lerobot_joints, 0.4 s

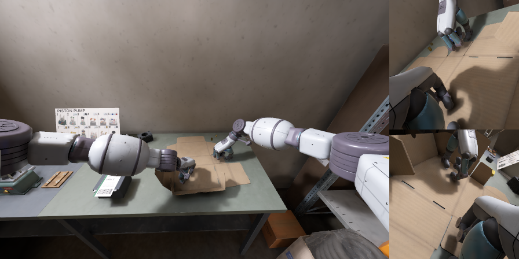R joints 105 34 -102 63 126 -61 -82, 818 -174 -5, 1 -5 -100, -11 99 -5, 7, tips 24 26 132, 30 52 80, 9 54 93. L joints 113 39 -116 110 40 -43 68, 688 38 -1, 0 0 -100, -87 50 0, 14, tips 24 -34 131, 26 -81 132, 9 -54 91. Torso joints 463. Base. Head 0 33. Camera 212 0 623, 84 0 -54, 0 -100 0
{"right_j1.pos": 104.8, "right_j2.pos": 34.2, "right_j3.pos": -101.6, "right_j4.pos": 63.3, "right_j5.pos": 125.9, "right_j6.pos": -61.3, "right_j7.pos": -81.6, "right_grip.pos": 6, "right_thumb_x.pos": 24.1, "right_thumb_y.pos": 25.7, "right_thumb_z.pos": 132.0, "right_index_x.pos": 29.6, "right_index_y.pos": 52.1, "right_index_z.pos": 80.0, "right_middle_x.pos": 8.8, "right_middle_y.pos": 54.4, "right_middle_z.pos": 93.2, "left_j1.pos": 112.6, "left_j2.pos": 38.7, "left_j3.pos": -116.3, "left_j4.pos": 109.9, "left_j5.pos": 39.9, "left_j6.pos": -43.3, "left_j7.pos": 67.8, "left_grip.pos": 11, "left_thumb_x.pos": 24.2, "left_thumb_y.pos": -33.9, "left_thumb_z.pos": 131.1, "left_index_x.pos": 26.3, "left_index_y.pos": -81.3, "left_index_z.pos": 132.2, "left_middle_x.pos": 8.5, "left_middle_y.pos": -54.3, "left_middle_z.pos": 90.5, "t1.pos": 463.0, "forward.pos": 0.0, "left.pos": 0.0, "turn_left.pos": 0.0, "pan.pos": 0.0, "tilt.pos": 33.0}

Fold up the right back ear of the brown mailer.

{"right_j1.pos": 104.5, "right_j2.pos": 33.5, "right_j3.pos": -101.2, "right_j4.pos": 63.5, "right_j5.pos": 125.6, "right_j6.pos": -60.8, "right_j7.pos": -80.8, "right_grip.pos": 6, "right_thumb_x.pos": 23.7, "right_thumb_y.pos": 25.7, "right_thumb_z.pos": 133.6, "right_index_x.pos": 29.6, "right_index_y.pos": 52.2, "right_index_z.pos": 79.9, "right_middle_x.pos": 8.8, "right_middle_y.pos": 54.4, "right_middle_z.pos": 93.3, "left_j1.pos": 112.3, "left_j2.pos": 38.4, "left_j3.pos": -116.5, "left_j4.pos": 109.5, "left_j5.pos": 39.9, "left_j6.pos": -43.3, "left_j7.pos": 67.7, "left_grip.pos": 15, "left_thumb_x.pos": 24.5, "left_thumb_y.pos": -31.1, "left_thumb_z.pos": 132.8, "left_index_x.pos": 25.6, "left_index_y.pos": -84.8, "left_index_z.pos": 134.8, "left_middle_x.pos": 8.5, "left_middle_y.pos": -54.4, "left_middle_z.pos": 90.1, "t1.pos": 462.4, "forward.pos": -0.1, "left.pos": 0.1, "turn_left.pos": 0.0, "pan.pos": -0.1, "tilt.pos": 33.0}
